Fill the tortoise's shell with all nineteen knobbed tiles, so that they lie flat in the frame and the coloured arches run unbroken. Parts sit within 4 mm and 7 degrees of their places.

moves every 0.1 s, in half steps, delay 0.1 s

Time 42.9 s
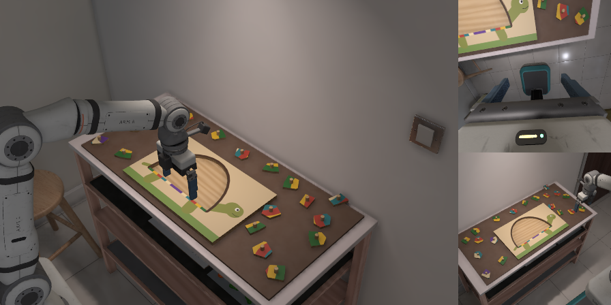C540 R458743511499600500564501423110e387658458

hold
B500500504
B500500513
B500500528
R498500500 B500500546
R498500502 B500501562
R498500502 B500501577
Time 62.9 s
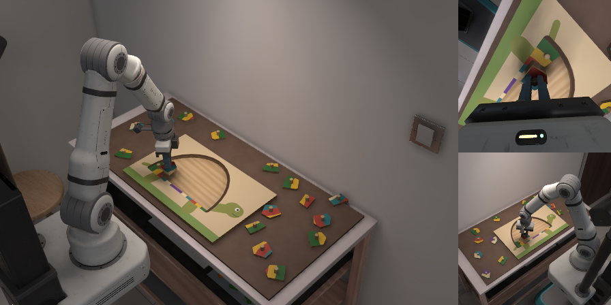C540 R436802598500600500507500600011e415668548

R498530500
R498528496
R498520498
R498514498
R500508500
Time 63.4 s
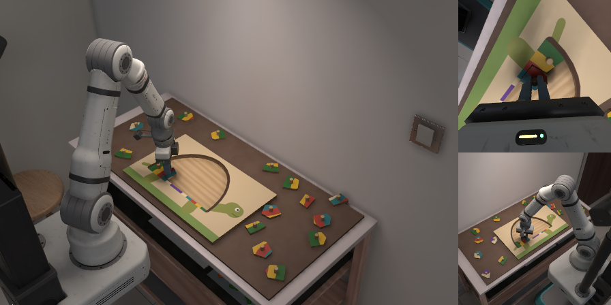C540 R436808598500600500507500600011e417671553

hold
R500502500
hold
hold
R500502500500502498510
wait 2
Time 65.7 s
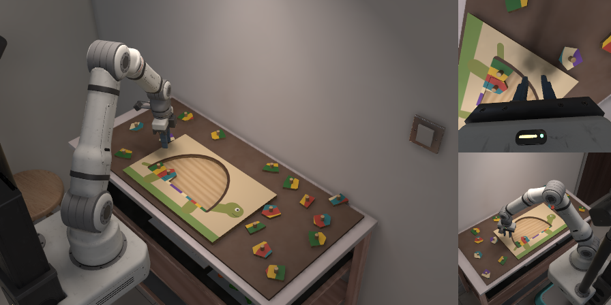C540 R432800630500600499519500598026e413678565

R489502592500510500500
R494504567
R497504539502504502500
R498506516
hold
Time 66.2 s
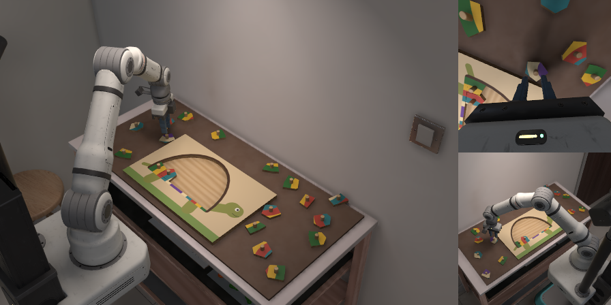C540 R430801649500600499525501597026e413689577

hold
R500500500
hold
hold
R498510498
R497522494
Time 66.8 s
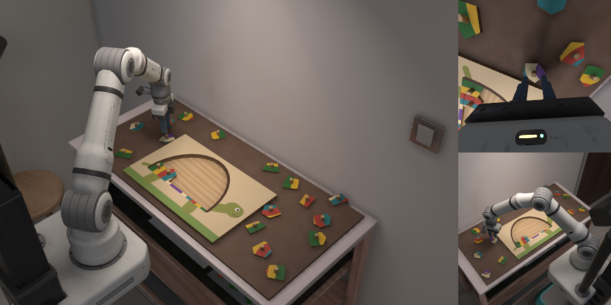C540 R429802651500600500526500597026e413689577

R497534494
R500536496
R500532498
R500524500500500500474
hold
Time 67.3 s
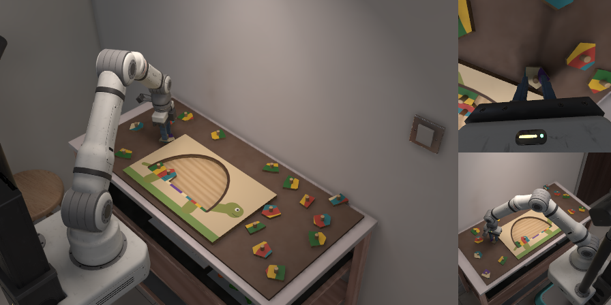C540 R429809650500600500526500597026e413692579

R500504500
hold
hold
hold
R500498500
R500492500
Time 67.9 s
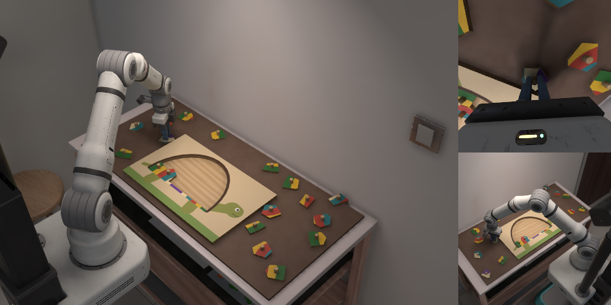C540 R429811650500600500526500597011e413693580

R500480500
R500460500
R500446498
R501450494500506500500
R502468486500516500500
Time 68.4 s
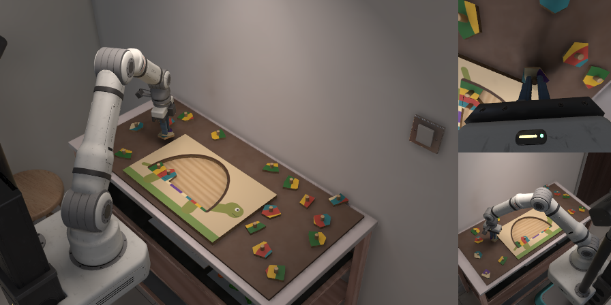C540 R429803650500600500526500596011e413690577

R507486473500536500500
R509494459500554500500
R514498446500568500500
R515500440498576500500
R517500438500580500500
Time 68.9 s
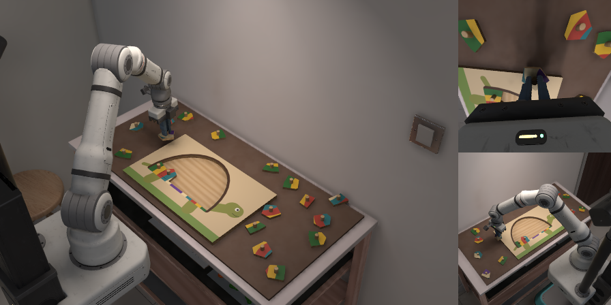C540 R431800640500600500563500578011e413684571

R515500438500580500500
R515498438500580500500
R515498438500582500500
R515500438500582500500
R515500436500582500500
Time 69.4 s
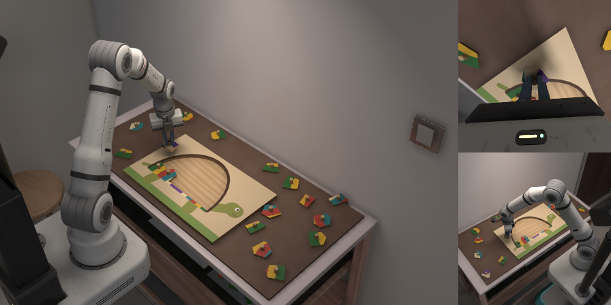C540 R435800627500600500597500525011e415677563

R517500438498580500500
R515498438498580500500
R515498438500580500500
R515498438500582500500
R517500436500582500500
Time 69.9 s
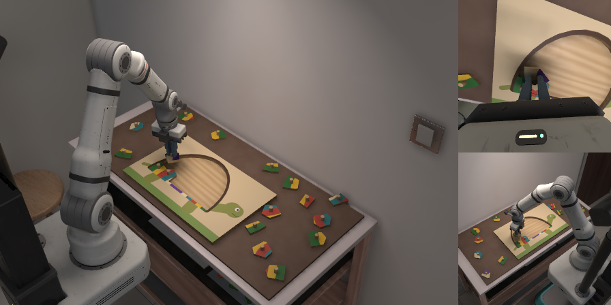C540 R439800609500600500587500450011e416671554

R517500438500582500500
R515500438500580500500
R515498440500578500500
R512500448500568500500
R511502456500556500500
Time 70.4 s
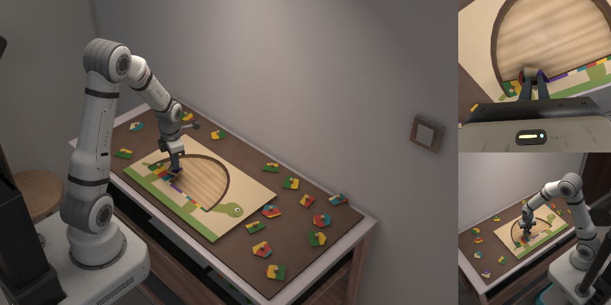C540 R443800594500600500535500406011e417667546

R507504471500538500500
R504506485500520500500
R502504496
R500504498498502500500
hold
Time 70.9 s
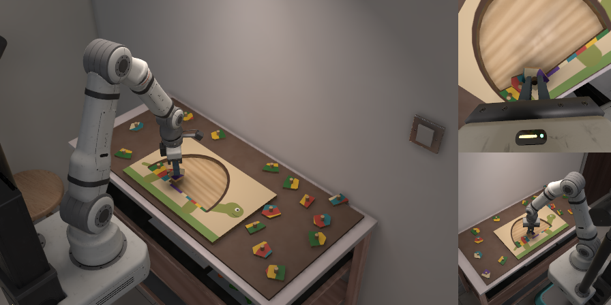C540 R445801589500600500512500401011e418666543

R500500500500500500500
hold
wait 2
R500510504
R503520508
R503528508
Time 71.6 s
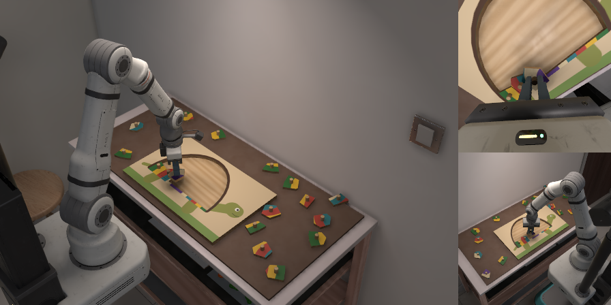C540 R445801589500600500512500401011e419666543

R502530504
R498526500
R496520498
R496514498
R498510498
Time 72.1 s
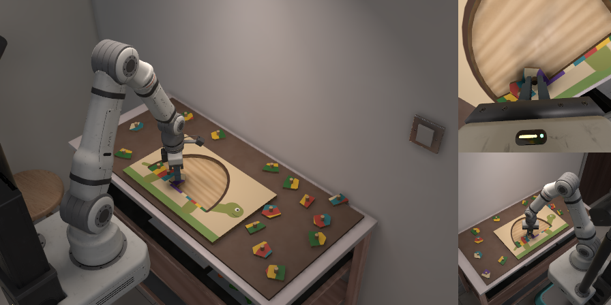C540 R445808590500600500512500401011e421670549

hold
hold
R500500500500500500510
hold
hold
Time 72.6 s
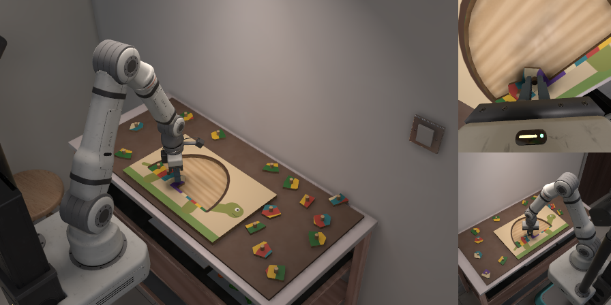C540 R444809589499600500512500401014e422670549

hold
hold
R500494500
R500484500
R495468505
R487456510500500500505
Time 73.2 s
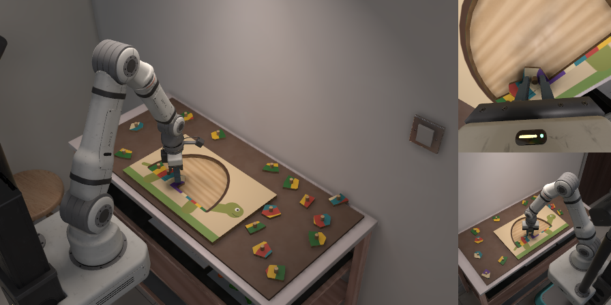C540 R445809590500600500512500401021e421670549

R465460526
R443474543
R419490562500502500500
R404496574
R396500579
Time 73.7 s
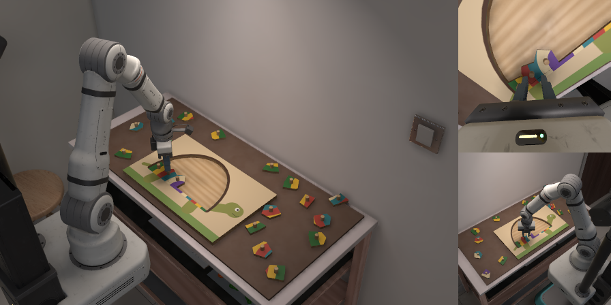C540 R434801598500600500511500401026e413667547

R395500581
R395500581
R393500581
R393500581
R393500581
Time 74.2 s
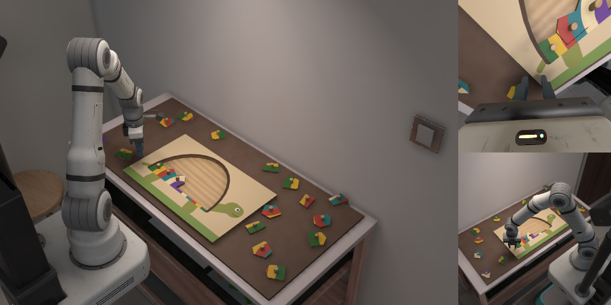C540 R408800617500600499511499401026e401671558

R395502581
R395502581
R395500581
R396500579502502500500
R409502569
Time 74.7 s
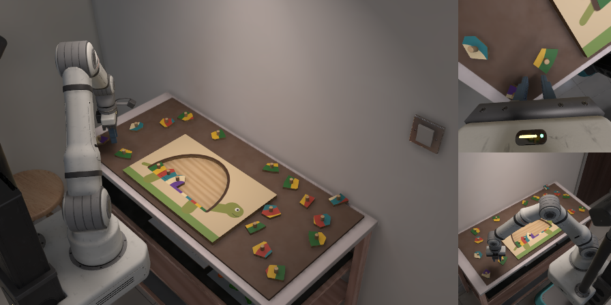C540 R381800637500600499511499401026e389680569

R426504555
R454504536
R476504519
R493504507
R498504502
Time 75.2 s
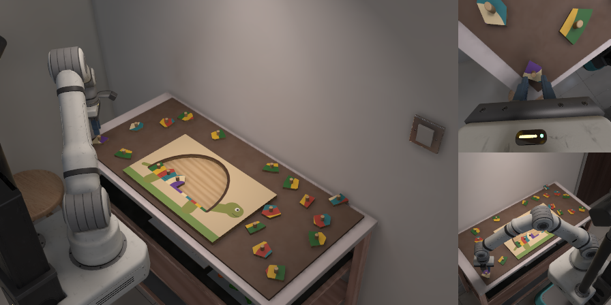C540 R365801649501600500510500401026e380688576

hold
hold
hold
R502510500
R504522502
R504536502
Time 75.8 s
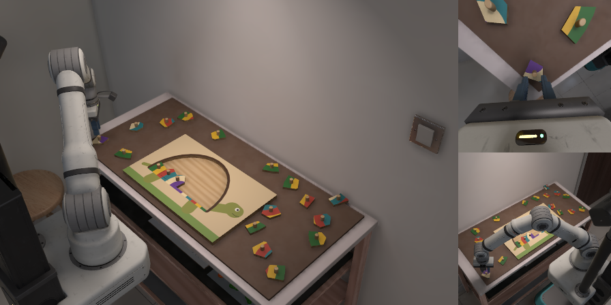C540 R365802650500600500510500401026e380689577

R502538502
R502534500
R500524500500500500474
R500512500
hold
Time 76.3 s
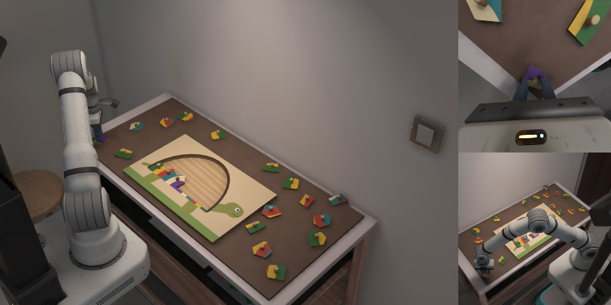C540 R365810650500600500510500401026e380693580

R500500500
hold
hold
hold
R500492500
R502480500
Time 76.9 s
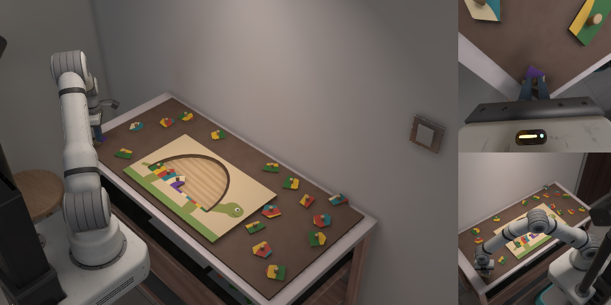C540 R365811650500600500510500401011e380693581

R506460497500496500500
R511446491500490500500
R529450476500474500500
R549468458500456500500
R572486443498436500500
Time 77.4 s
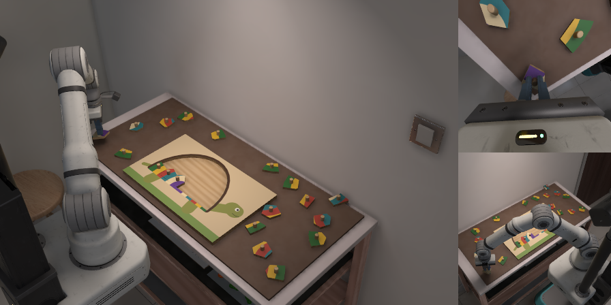C540 R369801647500600500522500403011e382687576

R583494434498424500500
R590498427498420500500
R592500425500418500500
R592500425500416498500
R592500427500416498500
